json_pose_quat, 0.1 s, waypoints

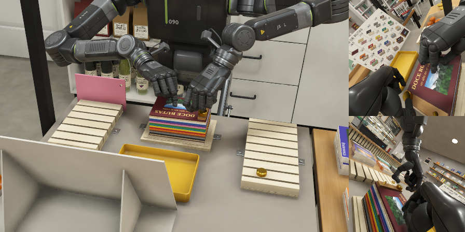R 497 60 883, 36 44 -82, 52 64 57, 0, tips 21 44 80, 17 48 125, 6 44 74, -10 40 66, -22 38 59. L 533 144 895, -1 -1 -100, -80 59 0, 18, tips 17 -24 105, 17 -69 107, 7 -44 73, -10 -40 65, -21 -39 58. Camera 1547 304 1531, -82 -19 -54, -24 97 2
{"right": {"position": [0.497, 0.060, 0.883], "rotation": [0.102, 0.322, 0.899, 0.279], "gripper": 0.000, "thumb": [0.021, 0.044, 0.080], "index": [0.017, 0.048, 0.125], "middle": [0.006, 0.044, 0.074], "ring": [-0.010, 0.040, 0.066], "little": [-0.022, 0.038, 0.059]}, "left": {"position": [0.533, 0.144, 0.895], "rotation": [0.006, 0.450, -0.893, 0.000], "gripper": 0.018, "thumb": [0.017, -0.024, 0.105], "index": [0.017, -0.069, 0.107], "middle": [0.007, -0.044, 0.073], "ring": [-0.010, -0.040, 0.065], "little": [-0.021, -0.039, 0.058]}}

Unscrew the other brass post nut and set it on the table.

{"right": {"position": [0.498, 0.058, 0.860], "rotation": [0.094, 0.328, 0.904, 0.260], "index": [0.022, 0.026, 0.114], "ring": [-0.010, 0.040, 0.067]}, "left": {"position": [0.535, 0.145, 0.895], "rotation": [0.006, 0.391, -0.920, 0.000], "gripper": 0.017, "thumb": [0.017, -0.023, 0.106], "index": [0.017, -0.070, 0.107], "middle": [0.007, -0.044, 0.074], "ring": [-0.010, -0.040, 0.066], "little": [-0.021, -0.038, 0.059]}}
